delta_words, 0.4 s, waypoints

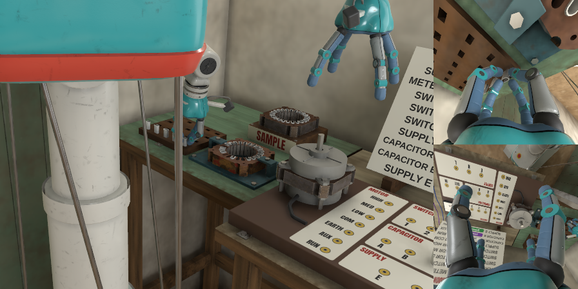R 231 212 781, 0 100 0, -28 0 96, 126, tips 0 -73 123, 72 0 123, 0 72 123, -72 0 123. L -49 495 1175, -14 98 15, 71 21 -67, 18, tips 0 15 123, 16 0 123, 0 -16 123, -16 0 123. Base. Camera 534, 2 40 92, 100 -6 0

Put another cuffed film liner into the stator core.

R right 0 L right 1 down 2 tipaway 0 close 10t500497499i492500500m500504500r508500500 B500500500
